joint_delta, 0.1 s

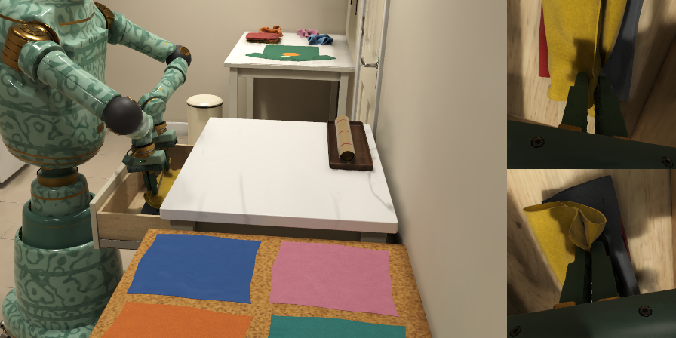R joints 75 22 -117 115 69 -87 46, 330 -72 724, 16 0 -99, -99 4 -16, 4. L joints 70 33 -114 122 64 -90 38, 317 122 724, 16 0 -99, -99 3 -16, 8. Torso joints 296. Base. Camera 791 -1621 1461, -9 92 -38, 99 11 2

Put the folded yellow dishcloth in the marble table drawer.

R501502504496520512482503 L503496502493527506487496 B500500500
